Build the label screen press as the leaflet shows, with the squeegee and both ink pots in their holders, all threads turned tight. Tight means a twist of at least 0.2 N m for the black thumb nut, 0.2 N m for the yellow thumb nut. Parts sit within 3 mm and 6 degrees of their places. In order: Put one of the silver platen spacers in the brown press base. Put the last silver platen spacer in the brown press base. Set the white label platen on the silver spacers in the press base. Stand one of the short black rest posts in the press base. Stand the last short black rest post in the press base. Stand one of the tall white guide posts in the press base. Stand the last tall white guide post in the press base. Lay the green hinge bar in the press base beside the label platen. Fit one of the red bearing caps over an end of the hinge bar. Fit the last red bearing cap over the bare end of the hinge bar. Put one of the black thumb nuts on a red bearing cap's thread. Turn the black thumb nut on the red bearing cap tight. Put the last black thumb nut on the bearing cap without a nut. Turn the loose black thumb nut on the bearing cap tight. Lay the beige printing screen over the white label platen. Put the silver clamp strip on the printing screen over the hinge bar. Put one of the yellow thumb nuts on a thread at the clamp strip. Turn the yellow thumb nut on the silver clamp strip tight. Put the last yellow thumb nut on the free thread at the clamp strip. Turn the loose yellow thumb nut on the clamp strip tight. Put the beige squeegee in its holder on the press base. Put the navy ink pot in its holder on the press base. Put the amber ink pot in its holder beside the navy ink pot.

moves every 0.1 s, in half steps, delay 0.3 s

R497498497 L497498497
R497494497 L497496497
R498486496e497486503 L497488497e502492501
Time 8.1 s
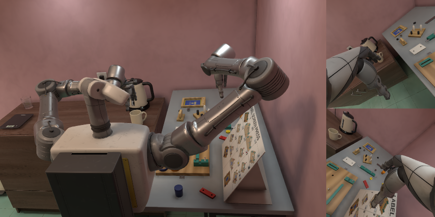C527 R550643559500600500515500599104t509490633i525612635m507613635r489613631e565587446 L438662587500600500485500401104t509510633i525388635m506387635r489387631e345625563

R498476496e499474504 L497476497e502480501
R498466496e498462506 L497466497e502468501
R497456497e496456505 L497458497e502462501
R497448497e496452505 L497448497e503456500
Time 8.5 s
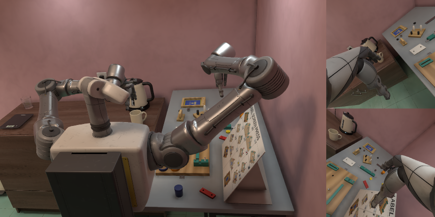C527 R550641559500600500515500599104t509490633i525612635m507613635r489613631e565586446 L438660587500600500485500401104t509510633i525388635m506387635r489387631e345624563

R497448497e496452505 L498446499e503454500
R497452497e496452505 L498452499e502456501
R498454496e496454505 L497456497e500460500
R498456496e496456505 L497458497e500462500
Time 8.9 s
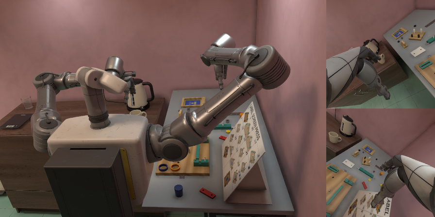C527 R550632559500600500515500599104t509490633i525612635m507613635r489613631e565578446 L438650587500600500485500401104t509510633i525388635m506387635r489387631e345615563

R495458496e496458505 L497458497e502462501
R495460496e498458506 L497460497e502464501
R498458496e498456506 L497458497e502462501
R498456496e496454505 L498458499e502460501
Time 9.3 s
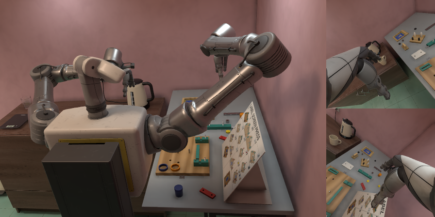C527 R550622559500600500515500599104t509490633i525612635m507613635r489613631e564569446 L438641587500600500485500401104t509510633i525388635m506387635r489387631e345606563

R497458497e496456505 L498460499e502462501
R497458497e498456506 L497460497e502464501
R497458497e498456506 L497458497e500462500
R497460497e496456505 L497458497e500462500
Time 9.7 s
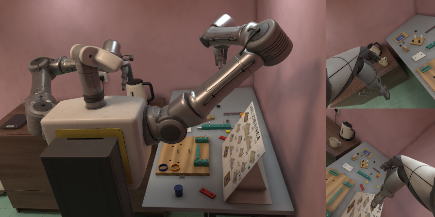C527 R550613559500600500515500599104t509490633i525612635m507613635r489613631e564560446 L439632587500600500485500401104t509510633i525388635m506387635r489387631e346597563

R498462496e496458505 L497462497e500466500
R497460495e497458503 L497462497e502466501
R495458496e498456506 L497460497e502464501
R497456497e498454506 L497456497e500460500
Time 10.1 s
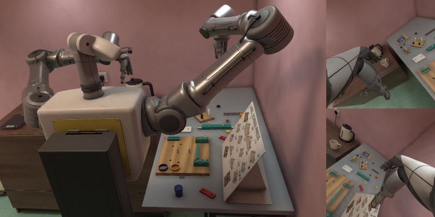C527 R550605559500600500515500599104t509490633i525612635m507613635r489613631e564551446 L438623587500600500485500401104t509510633i525388635m506387635r489387631e346588563

R498460496e498456506 L497460497e500462500
R498470496e499458504 L497470497e500468503
R497482497e499470507 L497482497e500482503
R497492497
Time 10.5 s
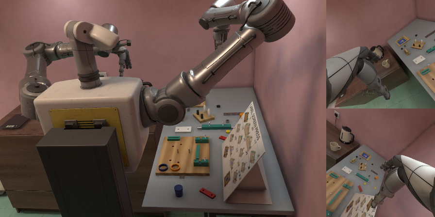C527 R550596559500600500515500599104t509490633i525612635m507613635r489613631e564542446 L438615587500600500485500401104t509510633i525388635m506387635r489387631e346579563

hold
hold
hold
hold
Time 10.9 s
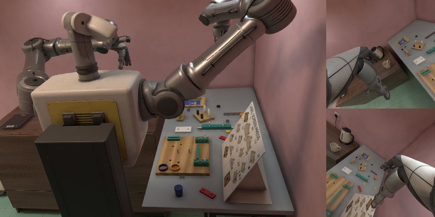C527 R550593559500600500515500599104t509490633i525612635m507613635r489613631e565537447 L438612587500600500485500401104t509510633i525388635m506387635r489387631e345575563

R497496495
B501502496
B504506489
B506510482
B508514475
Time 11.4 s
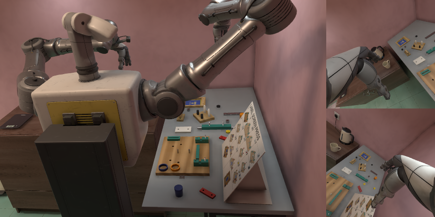C527 R550593559500600500515500599104t509490633i525612635m507613635r489613631e565537446 L438612587500600500485500401104t509510633i525388635m506387635r489387631e345575563

B511518468
B514522461
B515525455
B517528449
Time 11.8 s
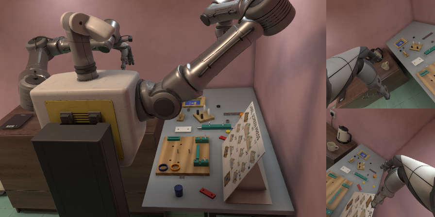C527 R552593556500600500520500598104t509490633i525612635m507613635r489613631e561537442 L443612589500600500480500402104t509510633i525388635m506387635r489387631e348575570

B520531444
B522534438
B523536433
B525538430
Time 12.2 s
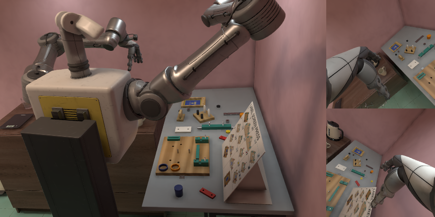C527 R557593547500600500533500594104t509490633i525612635m507613635r489613631e551537433 L452612594500600500467500406104t509510633i525388635m506387635r489387631e357575588

B527540426
B528542423
B528543420
B529544418
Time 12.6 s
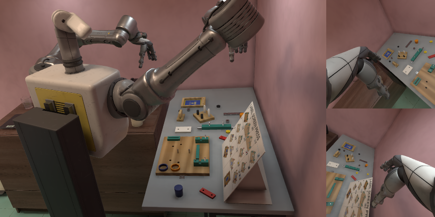C527 R562593532500600500551500586104t509490633i525612635m507613635r489613631e533537422 L469612599500600500449500414104t509510633i525388635m506387635r489387631e374575613

B530545417
B530545417
B530545417
B530544418
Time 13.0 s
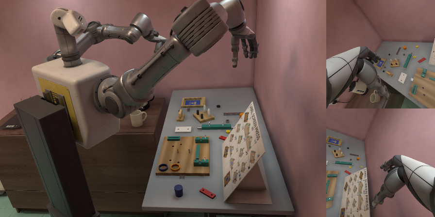C527 R563593513500600500570500571104t509490633i525612635m507613635r489613631e509537413 L490612601500600500430500429104t509510633i525388635m506387635r489387631e401575637

B530544418
B528542421
B528542423
B526540428
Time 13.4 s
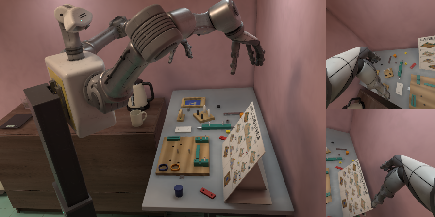C527 R560593493500600500586500551104t509490633i525612635m507613635r489613631e482537410 L511612597500600500414500449104t509510633i525388635m506387635r489387631e434575654

B524537431
B523535434
B522533439
B519531445
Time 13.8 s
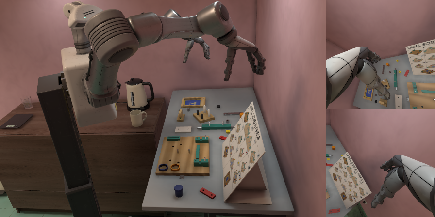C527 R553593477500600500596500530104t509490633i525612635m507613635r489613631e458537414 L530612589500600500405500470104t509510633i525388635m506387635r489387631e468575663

B517527451
B515524456
B513521462
B510517470
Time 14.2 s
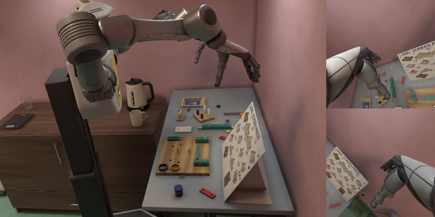C527 R545593465500600500599500511104t509490633i525612635m507613635r489613631e439537421 L543612580500600500401500489104t509510633i525388635m506387635r489387631e496575663

B508513476
B505509483
B503505490
hold
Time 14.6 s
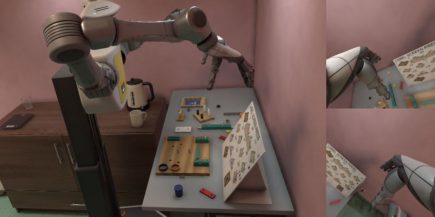C527 R539593458500600500600500499104t509490633i525612635m507613635r489613631e429537427 L550612573500600500400500500104t509510633i525388635m506387635r489387631e513575661

hold
hold
hold
hold
